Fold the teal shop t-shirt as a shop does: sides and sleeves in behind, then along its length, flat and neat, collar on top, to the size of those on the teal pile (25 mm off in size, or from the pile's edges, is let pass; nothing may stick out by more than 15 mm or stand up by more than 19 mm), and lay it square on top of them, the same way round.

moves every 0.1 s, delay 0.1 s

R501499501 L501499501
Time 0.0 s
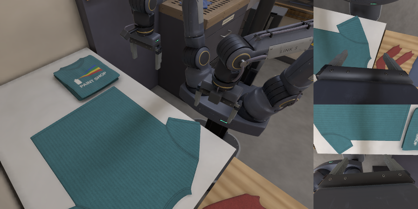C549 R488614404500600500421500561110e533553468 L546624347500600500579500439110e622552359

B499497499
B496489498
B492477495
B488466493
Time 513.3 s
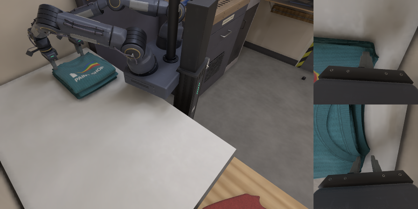C549 R369681522502600497427503569031e443599529 L342679479500600500428500569000e394582433

hold
hold
hold
L501501501
hold
L501501501
L501502501
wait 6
R502498500501500500497
R502493500
R502489500
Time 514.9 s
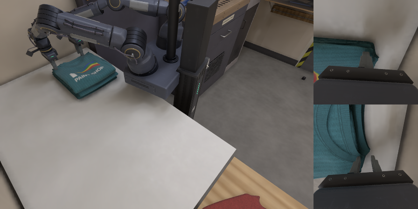C549 R369680522502600497427503569031e443599529 L342679479500600500428500569000e394583434

R502487500 L501501501
R503488500500500500497
R505490499
R511493496500500500497
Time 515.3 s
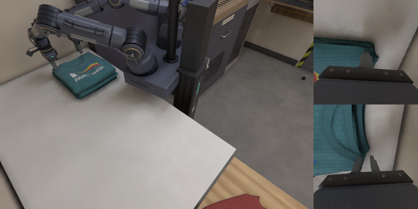C549 R369676522502600498427503569025e444595529 L342679479500600500428500569000e394583434

R516493494
R520494492501500501497
R522496492
R523499492501500501497
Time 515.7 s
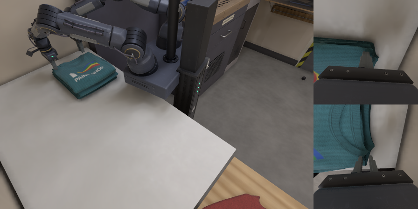C549 R375673519501600499427502569019e447585531 L342679479500600500428500569000e394583433

R522501493
R521503493501500501497
R518504494
R512504496500500500497
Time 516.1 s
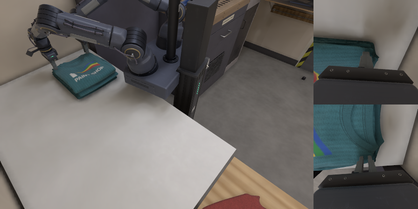C549 R384674516500600500427500569013e450575531 L342679479500600500428500569000e394583434

R507505498 L501502501
R503507500500500500497
R502508500
R501508501500500500497
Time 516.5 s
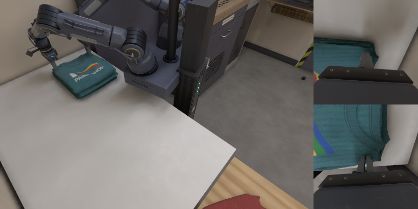C549 R387676515500600500428500569004e451574530 L342679479500600500428500569000e394583434

R501507501
R501504501
R501501500
hold
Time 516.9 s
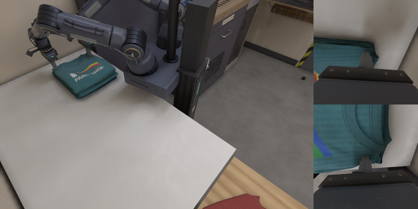C549 R387679515500600500428500569000e450576530 L342679479500600500428500569000e394583434

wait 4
R501499501
hold
R500501500
R501501500
hold
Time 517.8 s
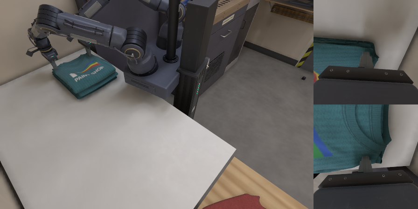C549 R387679515500600500428500569000e450576530 L342679479500600500428500569000e394583434

hold
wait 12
R500501501
R500501502
R500500502
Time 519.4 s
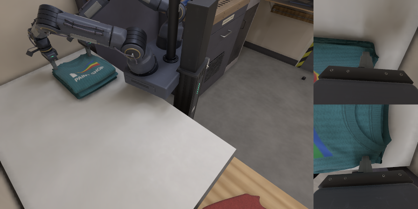C549 R387679515500600500428500569000e450576530 L342679479500600500428500569000e394583434

R499500503
R499501504
R499501504
R498501504
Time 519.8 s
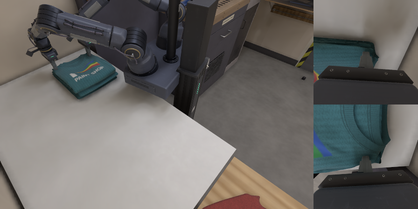C549 R386679516500600500427500569000e450577531 L342679479500600500428500569000e394583434

R498501504
R499501504
R499501505
R498501505
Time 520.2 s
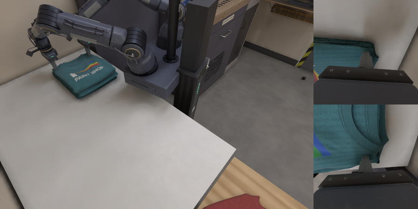C549 R385679517500600500427500569000e449577531 L342679479500600500428500569000e394583434

R498501505
R499501505
R499501505
R499501504
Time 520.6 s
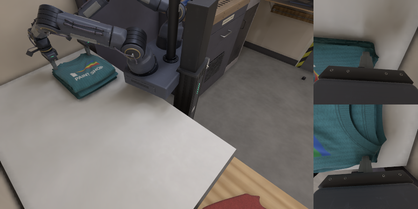C549 R384679518500600500428500569000e449578532 L342679479500600500428500569000e394583434

R499501504
R499500504
R498501504
R499501504
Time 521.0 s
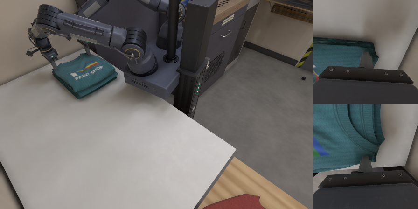C549 R384679519500600500427500569000e449579532 L342679479500600500428500569000e394583434

R499500504
hold
hold
R501501501
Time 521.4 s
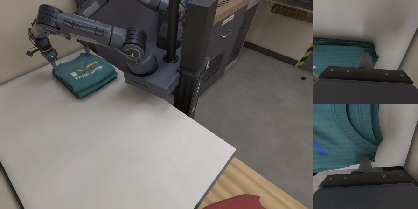C549 R383679520500600500427500569000e449579533 L342679479500600500428500569000e394583434

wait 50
R501498501 L501499500
R501495501 L501496500
R501492501500500501500 L501493500
R501488500 L501489500500499501500
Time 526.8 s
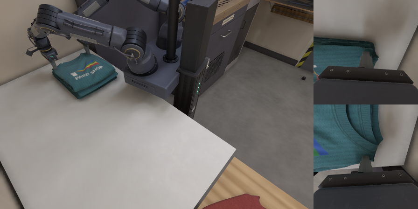C549 R383678520500600500427500569000e449579533 L342678479500600500428500569000e394582433

R502485500 L502485500
R502482499 L503481499
R505477495 L507477497
R509473491 L511473494
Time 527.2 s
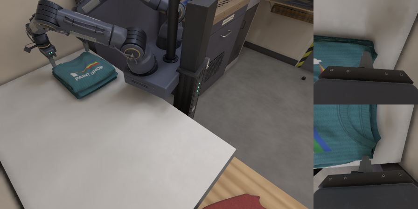C549 R383672520499600500427499569000e451575533 L343672478499600500427500568000e396578432

R512470487 L516471490
R514474486 L518474488
R514481485 L518480488
R514487487 L517487490
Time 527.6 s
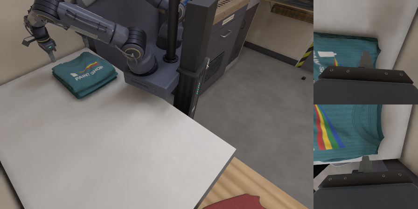C549 R388660514499600500427499569000e455566531 L349661474499600500427499568000e401569427

R513492488 L516492491
R513494488 L515493490
R512496489 L513495491
R510497491 L512497493
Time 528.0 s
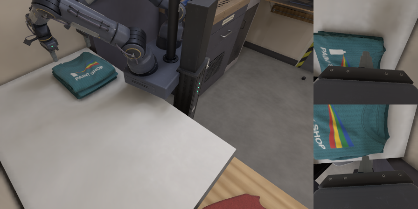C549 R393657509499600500427499569000e459561529 L355658469499600500427500568000e406562423

R507499495 L508499496
hold
hold
hold
hold
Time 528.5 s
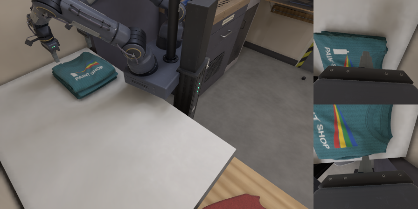C549 R395657507500600500427499569000e460559528 L357657468500600500427500568000e408560421

R506499496 L506499497
R510499492 L510499492
R514498488 L514498488
R516499487 L516497487
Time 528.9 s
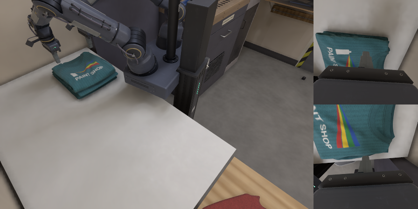C549 R397657504499600500427499569000e461558527 L360657466499600500427500568000e409559420

R517499485499500500500 L517498486500501500500
R518499485 L517498485
R517499486 L517498485
R517499485 L517498486
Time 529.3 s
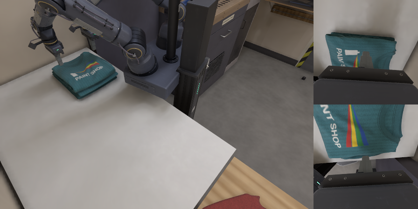C549 R404657498499600500427500569000e464554525 L366657459499600500428500569000e414555416

R515498487 L515499487
R512499491 L512499490
R507499495 L508499495500500499500
hold
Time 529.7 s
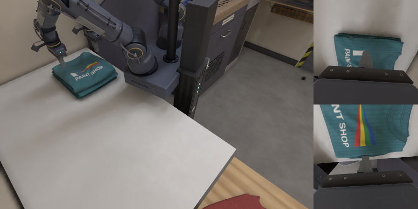C549 R409657493499600500427500569000e466552523 L372657454500600500428500569000e419551413

hold
hold
R500502493500501500513 L505501500500500500513
R498505486500501500528 L510504501500500500528
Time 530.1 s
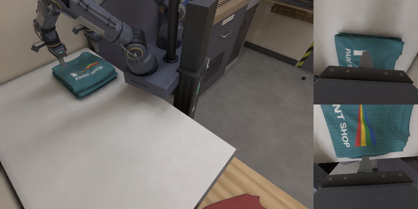C549 R409657493500600500428500569000e466552522 L372657454500600500428500569000e419551412

R496507481 L512506501e500501497
R495507480500500500540 L513507501500500501540
R496508480500500500540 L513508501500500501533
R497509481500499500534 L513509501500500500527
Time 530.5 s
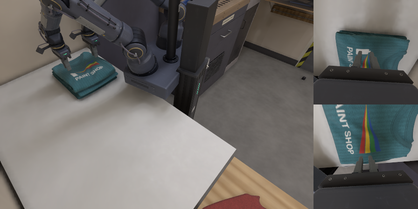C549 R407660484500600500428500570023e463555517 L377660454500600500428500569030e419551412

R497510484 L511509501
R498511487500500500500 L509511501
R500512492 L506511500
R501513496 L504512499
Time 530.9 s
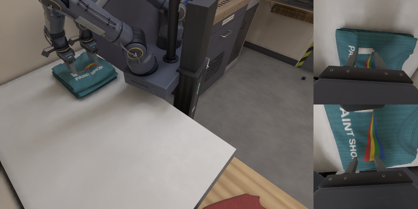C549 R405665478501600500428500569050e460560512 L380665455500600500428500569050e419552412

R502513498 L502512499
R502512498 L502513500
R502511499 L502511500
R501510500 L501510500
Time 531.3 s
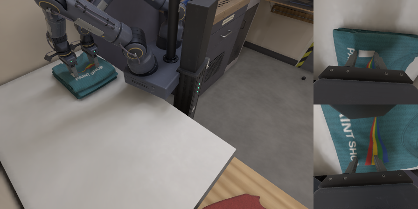C549 R405670477501600500428500569050e458563510 L381670454500600500428500569050e416554413

R501509501 L501509500
R501508501 L501508500
R501507501 L501507500
R501506500 L501506500
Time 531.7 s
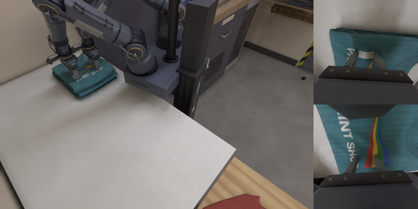C549 R405674477500600500428500569050e456565509 L381674454500600500428500569050e413556413

R502505500 L501505500
R502504500 L501503500
L501502501
hold
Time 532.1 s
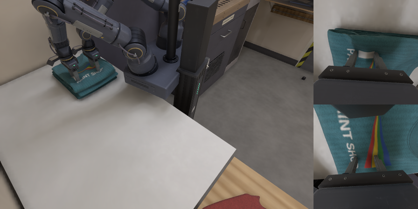C549 R405677477500600500428500569050e456567509 L381676454500600500428500569050e412558414

R501500501
hold
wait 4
R501501500 L502501500500500501500
R501503500 L502502500
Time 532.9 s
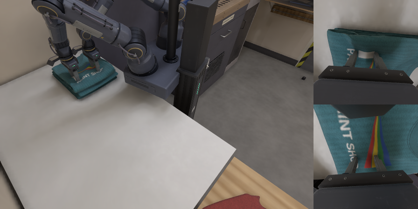C549 R405677477500600500428500569050e456567509 L381677454500600500428500569050e412558414

R501504500 L502502500
L501502500499500500500
R501502501 L501502500
R501502501 L501502500
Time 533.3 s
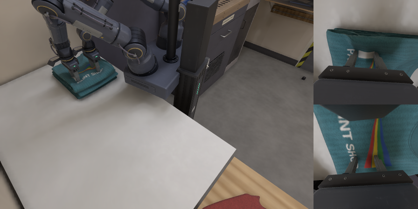C549 R405678477500600500428500569050e455568509 L381678454499600500428500569050e411558415

R501503501 L502502500
R501503500 L502502500
R501503500 L501502500
R502503500 L501502500
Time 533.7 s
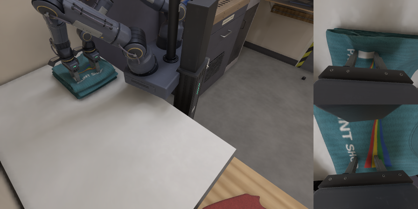C549 R405679477500600500428501569050e455568509 L381678454499600499428500569050e411558415

R502503501 L501503500
R501504501
hold
hold
hold
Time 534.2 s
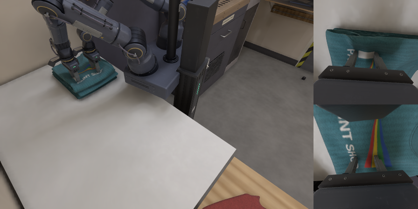C549 R405679477501600500428501569050e455568509 L381678454500600499428500569050e411559415

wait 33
R502498500 L502498500
R502493501501500501503 L502494500501500500500
R502489501 L502491500
R502487501500500501504 L502489500
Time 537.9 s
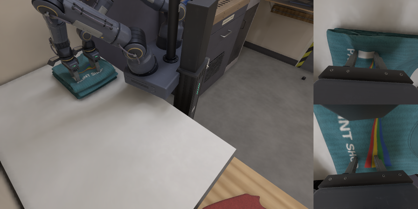C549 R405677477500600500428500569050e455567509 L381677454500600500428500569050e411558415

R502486501 L501488500
R502487502 L501488500
R503490503 L501489500
R505492506500500500505 L500491499
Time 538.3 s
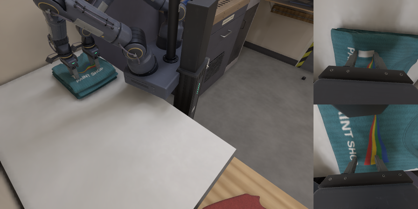C549 R406672477500600500428500569054e457564510 L381672454500600500428500569050e414555414

R508493512 L496492497
R511494516 L494492496
R514495520 L492493494
R515496521500499500504 L491496493
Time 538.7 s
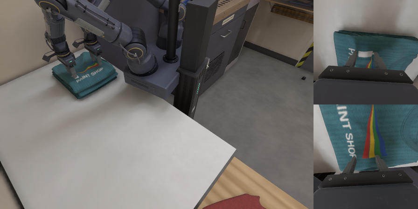C549 R409669482500600500428500569059e460560513 L379669453500600500428500569050e416554412

R516497523 L490499492
R515500522 L490501492
R517503523 L491504492
R518505523500500500503 L492506494
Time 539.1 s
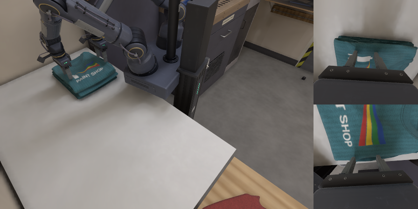C549 R415669492500600500427500569063e463555519 L374669449500600500428500569050e416555411

R517507521 L495507496
R514509517 L498508498
R509510511 L501509500
R505511505 L501510500
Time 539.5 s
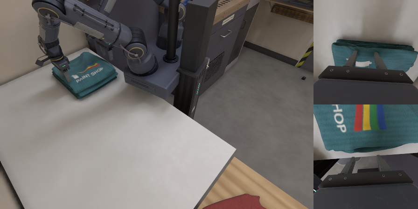C549 R422672500499600500427500569066e465552524 L372672448500600500428500569050e413558410

R503513502 L501510500
R502514501 L501509500
R501512501 L501506501
R501510500 L502504501
